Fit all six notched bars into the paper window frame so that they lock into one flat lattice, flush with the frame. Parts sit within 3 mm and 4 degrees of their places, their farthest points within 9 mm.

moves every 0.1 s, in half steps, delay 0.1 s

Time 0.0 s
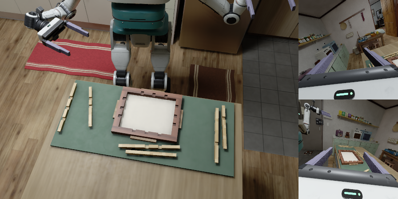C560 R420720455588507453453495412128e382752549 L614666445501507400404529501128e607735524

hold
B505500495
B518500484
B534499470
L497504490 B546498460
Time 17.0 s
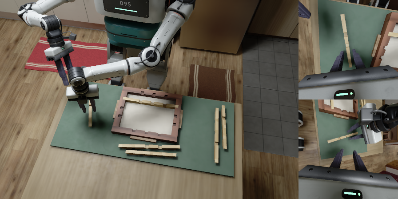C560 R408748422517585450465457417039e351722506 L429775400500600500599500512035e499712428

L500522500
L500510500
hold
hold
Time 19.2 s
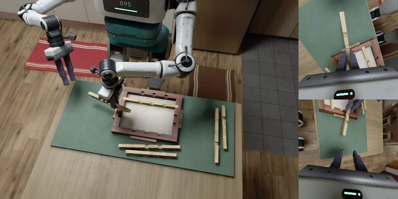C560 R408748422517585450465457417039e351722506 L468763401500600499521501598013e541708416

L588500502502414501500e588494509
L590500503501416498500e587486512
L589500505501416498500
L590500503503416499500
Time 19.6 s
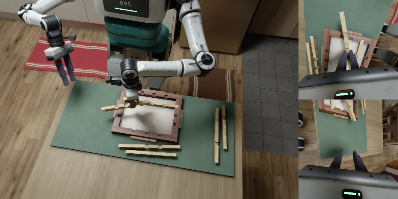C560 R408748422517585450465457417039e351722506 L485763402500600500465500594013e560707419

L588500502503416499500
L587500504500416500500
L587500504500418500500
L577504503501428498500
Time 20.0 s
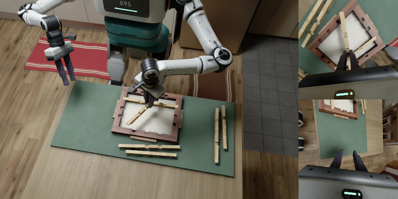C560 R408748422517585450465457417039e351722506 L507763403499600500412499548013e577707427

L561510502501442498500
L540518501501462498500
L523522499501478498500
L511526499500490500500
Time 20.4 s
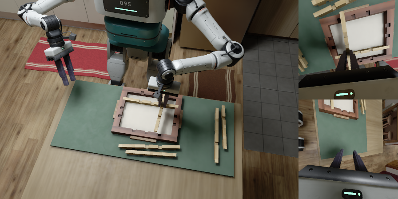C560 R408748422517585450465457417039e351722506 L516766403500600500402500520013e585708433

L502526501
L500518500498500499500
L500508500
hold
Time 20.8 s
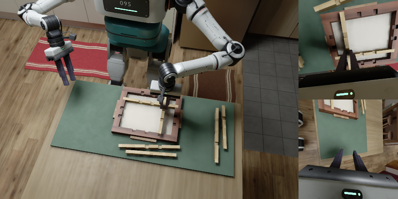C560 R408748422517585450465457417039e351722506 L517770403500600500401500517013e585709434

hold
hold
L500504500
L500510500
L500514500
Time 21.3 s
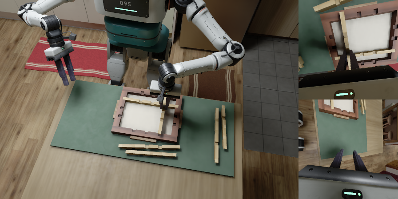C560 R408748422517585450465457417039e351722506 L517771403500600500401500517013e585709434

L500516500
L500516500
L500518500
L499520502
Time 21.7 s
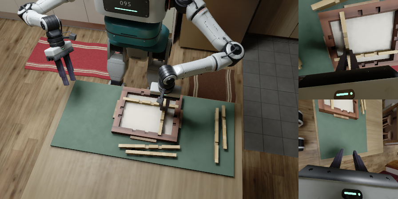C560 R408748422517585450465457417039e351722506 L517774403500600500401500517013e585711434

L499522502
L500522500
L500520500
L500520500
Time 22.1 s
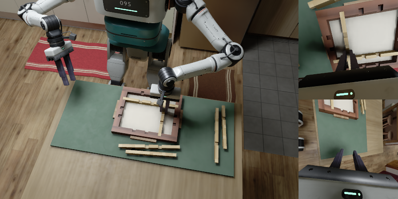C560 R408748422517585450465457417039e351722506 L517777403500600499401500517013e585712435

hold
hold
L500510500
L500502500502500501519
L500500500
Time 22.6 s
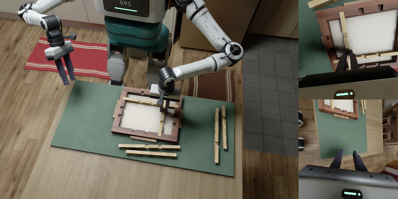C560 R408748422517585450465457417039e351722506 L517777403500600500401500517013e585712435

hold
hold
hold
hold
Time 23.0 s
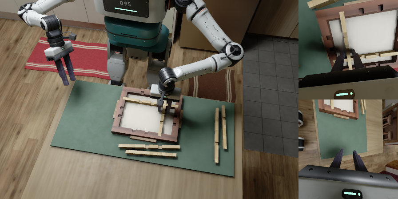C560 R408748422517585450465457417039e351722506 L517777403500600500401500517032e585712435

hold
hold
L500486500
L500470500
L500456500
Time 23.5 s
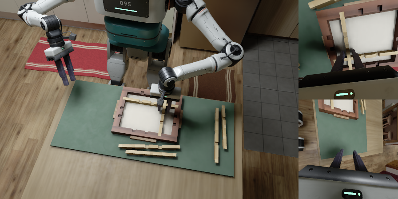C560 R408748422517585450465457417039e351722506 L517774403500600500401500517032e585711434

L501450498500498500488
L498458487500486500500
L492474474500472500500
L486486455500454500500
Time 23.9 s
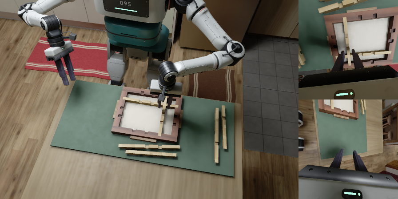C560 R408748422517585450465457417039e351722506 L516765400499600500400499506020e584708432

L482494441500438500500
L478498427500422500500
L475498418500412500500
L474500415500410500500
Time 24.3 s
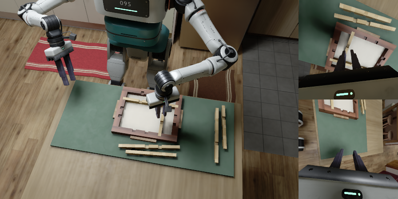C560 R408748422517585450465457417039e351722506 L511764385499600501412500452020e574709426

L475500413498410499500
L475500413498408499500
L476502416498410499500
L479502425498422499500
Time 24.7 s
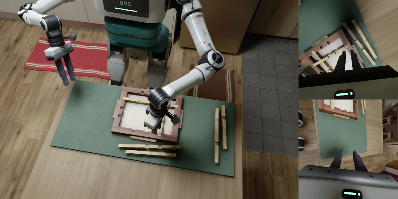C560 R408748422517585450465457417039e351722506 L505765365500600501470501405020e558708419

L483504439498438499500
L487508458498458499500
L493512477498476499500
L498512489496490499500
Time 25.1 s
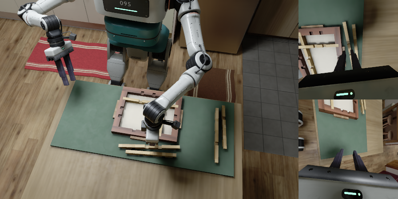C560 R408748422517585450465457417039e351722506 L503766357500600501498501400020e548706416

L499510496
L501506498500500500500
hold
hold
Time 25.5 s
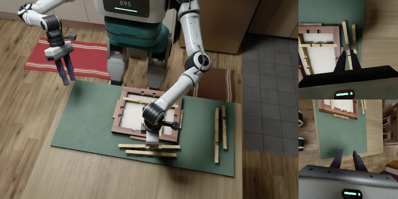C560 R408748422517585450465457417039e351722506 L503767356500600500498500400020e548707416

hold
L500500500
L500504500
L500522500
L500540500
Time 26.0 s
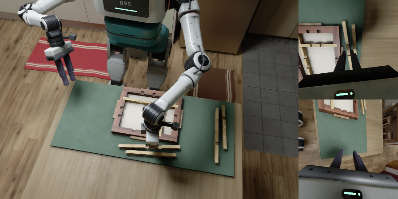C560 R408748422517585450465457417039e351722506 L503769357500600500498500400020e547707417

L500544500
L500538500498500499480
L500522500
L499510502500500500500
